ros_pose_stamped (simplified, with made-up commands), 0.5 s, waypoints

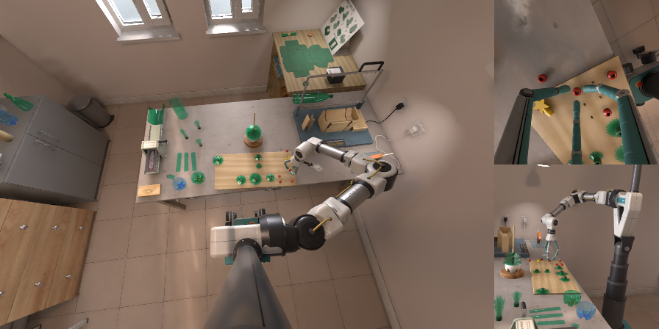R 432 -349 35, 0 0 -100, -53 85 0, 30, tips 0 -22 199, 19 10 199, -19 11 200. Base. Camera 42 -14 1154, 37 -2 -93, -7 -100 -1
pose: {position: {x: 0.4319, y: -0.3485, z: 0.0347}, orientation: {x: 0.277, y: -0.961, z: -0.002, w: 0.001}}
gripper: {position: 0.0304}
thumb: {thumb_x: 0.0000, thumb_y: -0.0217, thumb_z: 0.1993}
index: {index_x: 0.0185, index_y: 0.0105, index_z: 0.1992}
middle: {middle_x: -0.0188, middle_y: 0.0110, middle_z: 0.1996}
base: {forward: 0.0000, left: 0.0000, turn_left: 0.000}

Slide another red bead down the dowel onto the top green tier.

pose: {position: {x: 0.4320, y: -0.3495, z: 0.0233}, orientation: {x: 0.277, y: -0.961, z: -0.001, w: 0.000}}
gripper: {position: 0.0253}
thumb: {thumb_x: 0.0000, thumb_y: -0.0187, thumb_z: 0.1992}
index: {index_x: 0.0155, index_y: 0.0090, index_z: 0.1992}
middle: {middle_x: -0.0148, middle_y: 0.0086, middle_z: 0.1996}
base: {forward: 0.0000, left: 0.0001, turn_left: 0.000}
